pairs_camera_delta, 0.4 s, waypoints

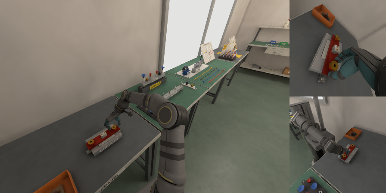R -188 183 700, -1 82 57, -92 22 -32, 41, tips 13 12 104, 18 66 105, 4 66 105. Base. Camera 626, 0 -82 -58

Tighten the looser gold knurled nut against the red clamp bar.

position x=+0 y=+5 z=+4 rotation rx=+0.1 ry=-0.1 rz=-0.2 grip=+1 thumb thumb_x=+0 thumb_y=+0 thumb_z=+0 index index_x=+0 index_y=+0 index_z=+0 middle middle_x=+0 middle_y=+0 middle_z=-1 | base forward=+0 left=+0 turn_left=+0.0
